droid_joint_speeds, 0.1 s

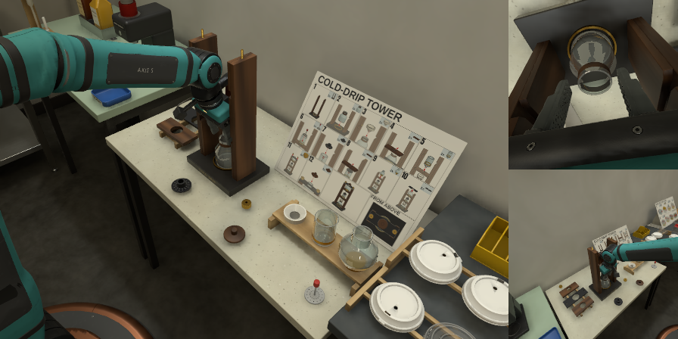R joints 6 1 113 -3 52 13, 688 -80 129, 23 -7 -97, 31 95 1, 56. Base. Camera -48 -600 804, 65 37 -67, 50 -87 0

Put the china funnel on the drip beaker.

[-0.06, -0.23, 0.24, -0.06, -0.04, 0.09, 0.49, 0.000, 0.000, 0.00]
